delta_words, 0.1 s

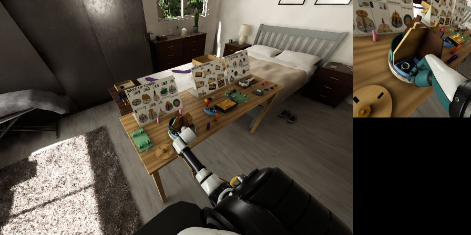R 2 698 540, -33 94 12, 32 -1 95, 0, tips 16 42 124, 16 53 125, 6 45 63, -11 43 56, -22 42 51. Base. Head -34 43. Camera 743, -2 69 73, 100 3 0

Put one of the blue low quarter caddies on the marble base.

R left 1 up 4 near 1 tipaway 0 open 1t506534481i508466480m500499501r500500500l501500500 B500500500
